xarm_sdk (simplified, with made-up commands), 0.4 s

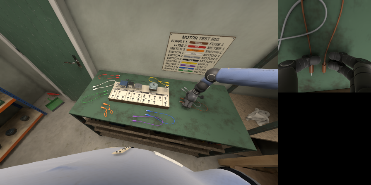R 667 -321 3, 1 12 -99, -98 18 1, 20, tips 0 -22 158, 15 20 158, -15 20 160. Base. Camera 129 8 758, 60 12 -79, 19 -98 0
arm.set_servo_cartesian([667.1, -321.0, 2.6, 179.3, 7.1, -100.6])
arm.set_gripper_position(111)
arm.move_thumb(0.0, -22.1, 158.1)
arm.move_index(15.2, 20.1, 158.4)
arm.move_middle(-15.2, 20.4, 159.7)
base.move(0.0, 0.0, 0.0)

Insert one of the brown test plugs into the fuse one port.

arm.set_servo_cartesian([668.1, -316.1, 3.0, 179.3, 7.3, -100.5])
arm.set_gripper_position(113)
arm.move_thumb(0.0, -22.1, 159.1)
arm.move_index(15.2, 21.1, 161.4)
arm.move_middle(-15.2, 20.7, 159.8)
